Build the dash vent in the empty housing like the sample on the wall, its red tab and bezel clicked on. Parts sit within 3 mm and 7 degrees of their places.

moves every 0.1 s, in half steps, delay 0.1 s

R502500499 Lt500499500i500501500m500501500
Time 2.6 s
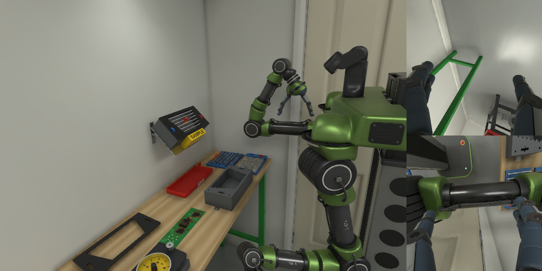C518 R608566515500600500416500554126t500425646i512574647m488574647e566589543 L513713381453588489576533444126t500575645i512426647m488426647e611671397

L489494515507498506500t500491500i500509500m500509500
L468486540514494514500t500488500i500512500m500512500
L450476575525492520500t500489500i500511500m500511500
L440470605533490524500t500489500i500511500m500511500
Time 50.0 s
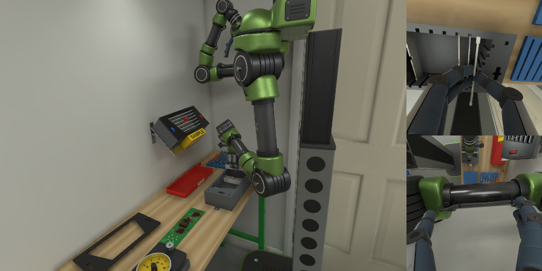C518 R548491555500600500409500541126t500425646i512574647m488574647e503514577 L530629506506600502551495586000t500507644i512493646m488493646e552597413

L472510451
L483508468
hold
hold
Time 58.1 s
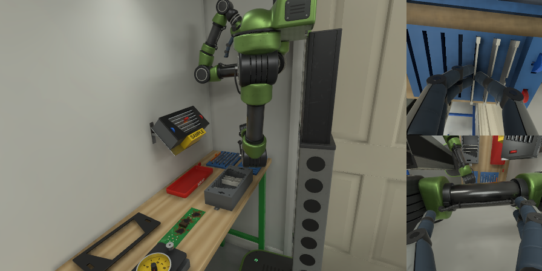C518 R549491555500600500409500541126t500425646i512574647m488574647e503514576 L565649565500600500551500586000t500509646i512492647m488492647e545596464

Lt500490495i500507496m500506497
Lt500484491i500511494m500510494
Lt500484491i500512494m500512494
Li500512494
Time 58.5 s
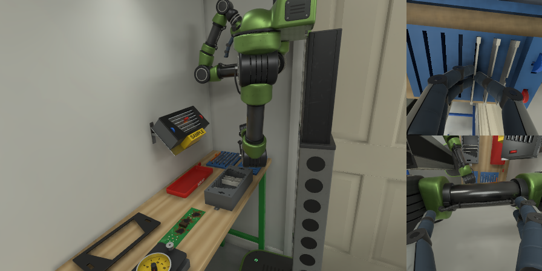C518 R549491555500600500409500541126t500425646i512574647m488574647e503514576 L565649565500600500551500586000t500507644i512493646m488493646e545596463

L500496496t500485493
L498482490
L493464481
L478446459
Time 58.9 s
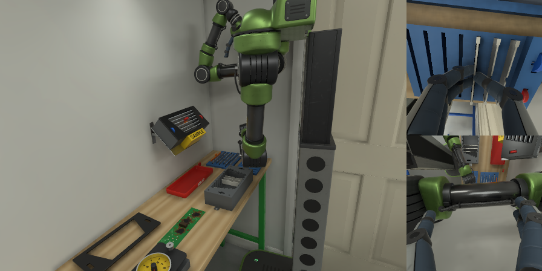C518 R549491555500600500409500541126t500425646i512574647m488574647e503514576 L564648564500600500551500586000t500507644i512493646m488493646e545596462

L464434435
L450424410
L441420396
L433434382499500498500
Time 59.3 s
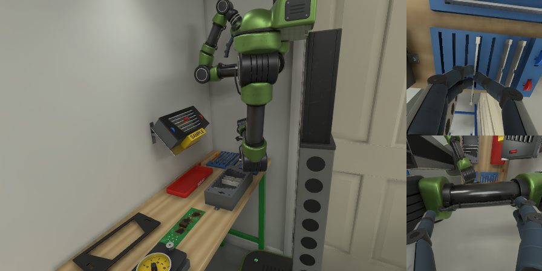C518 R549491555500600500409500541126t500425646i512574647m488574647e502514576 L558636553500600501551499586000t500507644i512493646m488493646e543599451

L429458371
L425480366499500496500
L423492362500500496500
L423498362
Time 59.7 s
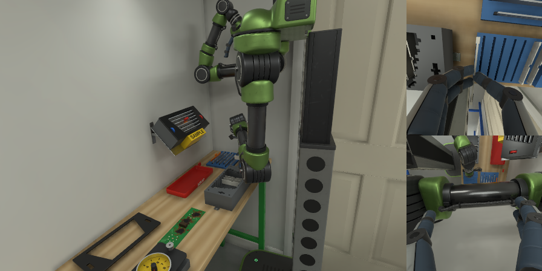C518 R548491555500600500409500541126t500425646i512574647m488574647e503514577 L545629532502600501551498586000t500507644i512493646m488493646e542601432

L425502362500500496500
L428502369
L432502378499500496500
L444502399499500498500
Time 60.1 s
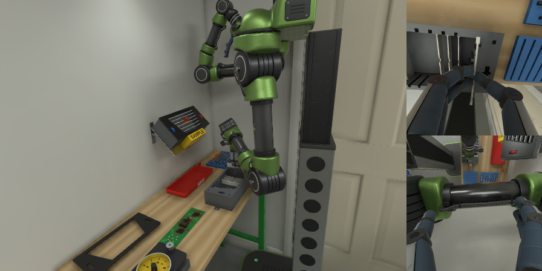C518 R548491555500600500409500541126t500425646i512574647m488574647e503514577 L532629510505600502551496586000t500507644i512493646m488493646e550598414

L456504420
L468508439500500500500
L473510452
L483508468
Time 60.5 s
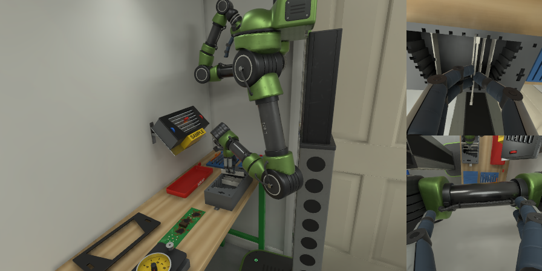C518 R548491555500600500409500541126t500425646i512574647m488574647e503514577 L524630496506600502551495586000t500507644i512493646m488493646e559595409

hold
hold
hold
L502500499t500486494i500513494
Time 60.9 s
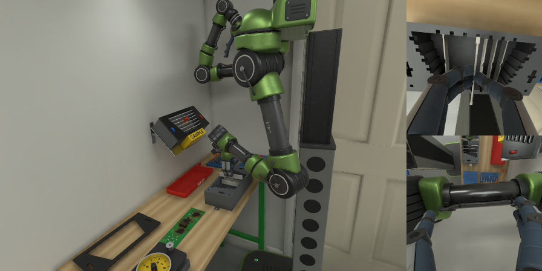C518 R548491555500600500409500541126t500425646i512574647m488574647e503514577 L523631493506600502551495586000t500507644i512493646m488493646e561595409

L502502499498500501500
L502506499496500501500
L501508502494500502500
L500510500
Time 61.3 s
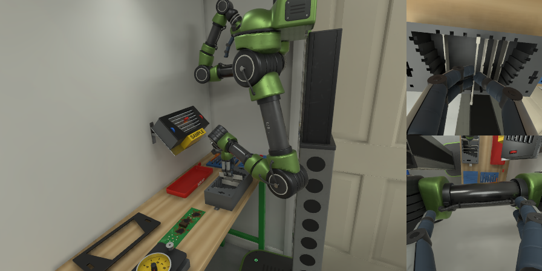C518 R548491555500600500409500541126t500425646i512574647m488574647e503514577 L523632493505600500551497586000t500507645i512493646m488493646e560595409

L500508500
hold
L502504499499498498500
L500502500
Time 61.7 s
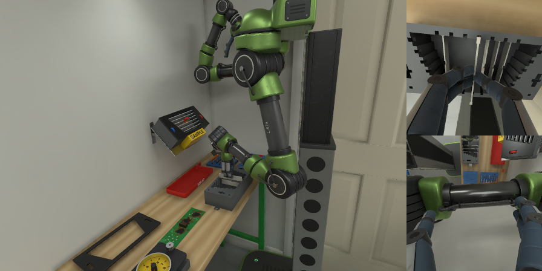C518 R548491555500600500409500541126t500425646i512574647m488574647e503514577 L522633494505600499551498586000t500507645i512493646m488493646e559595410

L496504501500500500500
L496504501501500502500
L500504500502500506500
L502504499500502506500
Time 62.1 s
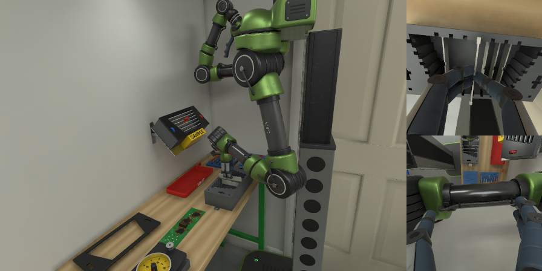C518 R548491555500600500409500541126t500425646i512574647m488574647e503514577 L522634494505600499551498586000t500507645i512493646m488493646e559596410

L502504499498502507500
L504506499495502508500
L504506500491500510500
L504504500493500509500
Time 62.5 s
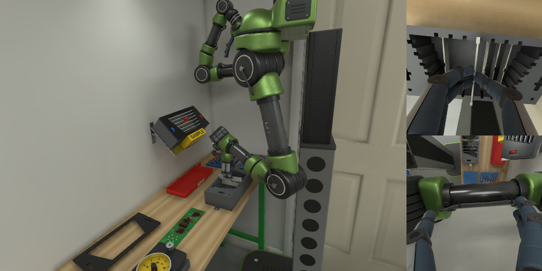C518 R548491555500600500409500541126t500425646i512574647m488574647e503514577 L522635494500600497551503586000t500507645i512493646m488493646e558595409

hold
hold
hold
L502518499498500501500
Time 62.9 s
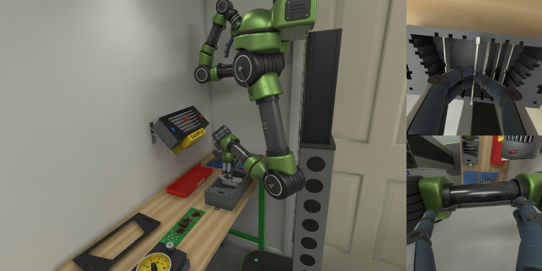C518 R548491555500600500409500541126t500425646i512574647m488574647e503514577 L522635494498600495551505586000t500507645i512493646m488493646e557596408

L504536499497500503500
L504542499
L502534499
L502524499
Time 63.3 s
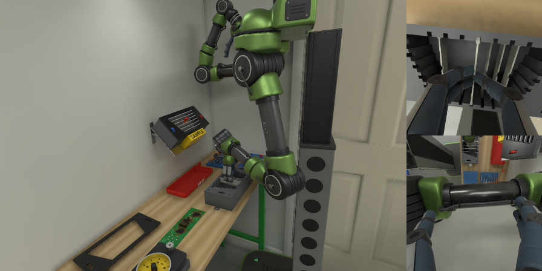C518 R548491555500600500409500541126t500425646i512574647m488574647e503514577 L522641494496600494551507586000t500507645i512493646m488493646e557595407

L502518499
L502512499
L502508499t500489495i500510495m500509496
Lt500496499i500504499m500503499
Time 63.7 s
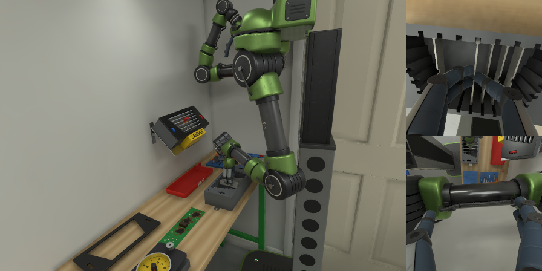C518 R548491555500600500409500541126t500425646i512574647m488574647e503514577 L522643494496600494551507586000t500507645i512493646m488493646e557595407

L502500499t500501500i500499500m500499500
Lt500502500i500498500m500498500
Lt500503500i500497500m500497500
Lt500503500i500497500m500497500
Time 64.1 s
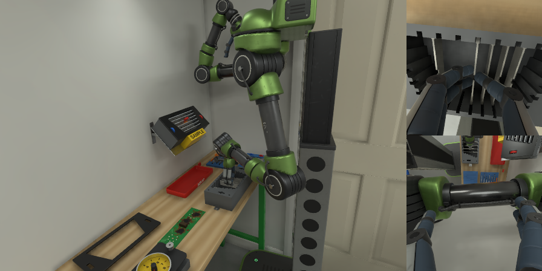C518 R548491555500600500409500541126t500425646i512574647m488574647e503514577 L522643494496600494551507586002t500510645i512491647m488491646e557595407

hold
Lt500502500m500499500
Lt500502500
Lt500502500
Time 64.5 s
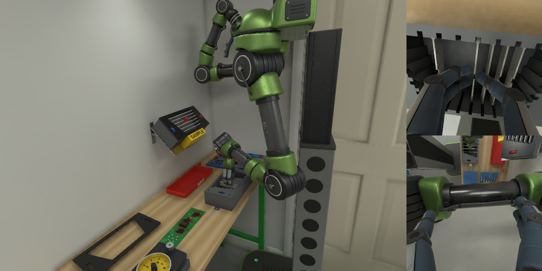C518 R548491555500600500409500541126t500425646i512574647m488574647e503514577 L522643494496600494551507586006t500512645i512489647m488489646e557595407

Lt500502500
Lt500502500
hold
Lt500503501
L502496499
L502476499502500499500
L506454504505500496500t500502501m500501500
L517438521509500495500t500500501
